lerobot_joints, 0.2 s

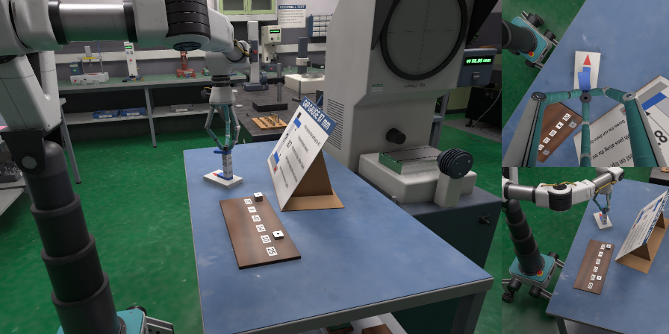R joints 92 -2 -107 68 -83 75 -123, 500 171 144, 1 -1 -100, 98 21 0, 18, tips 0 -14 199, 13 7 199, -14 9 199. Torso joints 486. Base. Camera 422 -883 498, 14 91 -38, 99 -17 -3
{"j1.pos": 91.7, "j2.pos": -2.1, "j3.pos": -107.2, "j4.pos": 68.3, "j5.pos": -82.8, "j6.pos": 75.2, "j7.pos": -122.7, "grip.pos": 10, "thumb_x.pos": 0.0, "thumb_y.pos": -14.0, "thumb_z.pos": 199.2, "index_x.pos": 13.4, "index_y.pos": 7.3, "index_z.pos": 198.8, "middle_x.pos": -13.7, "middle_y.pos": 8.8, "middle_z.pos": 199.2, "t1.pos": 486.0, "forward.pos": 0.0, "left.pos": 0.0, "turn_left.pos": 0.0}

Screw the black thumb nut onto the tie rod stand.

{"j1.pos": 91.9, "j2.pos": -2.7, "j3.pos": -107.9, "j4.pos": 67.1, "j5.pos": -81.5, "j6.pos": 75.1, "j7.pos": -88.6, "grip.pos": 2, "thumb_x.pos": 0.0, "thumb_y.pos": -4.1, "thumb_z.pos": 196.2, "index_x.pos": 1.4, "index_y.pos": 2.3, "index_z.pos": 194.9, "middle_x.pos": 1.4, "middle_y.pos": -0.3, "middle_z.pos": 193.2, "t1.pos": 485.9, "forward.pos": 0.0, "left.pos": 0.0, "turn_left.pos": 0.0}
